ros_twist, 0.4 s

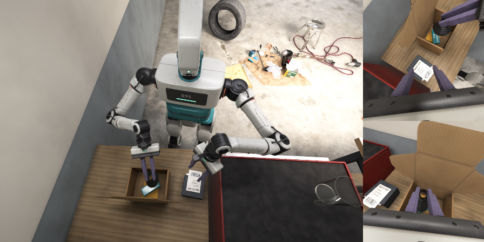R 527 -102 218, 72 26 -64, 34 -94 0, 24. L 463 111 252, 27 -26 -92, -69 -72 0, 62. Base. Camera 632 100 1058, -47 -13 -88, -21 98 -3

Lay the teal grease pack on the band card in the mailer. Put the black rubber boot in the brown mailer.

right_twist: {linear: {x: -0.001, y: -0.007, z: -0.001}, angular: {x: 0.00, y: 0.00, z: 0.00}}
right_gripper: {position: 0.020}
left_twist: {linear: {x: 0.002, y: -0.004, z: 0.000}, angular: {x: 0.00, y: 0.00, z: 0.00}}
left_gripper: {position: 0.062}
cmd_vel: {linear: {x: 0.000, y: 0.000}, angular: {z: 0.128}}
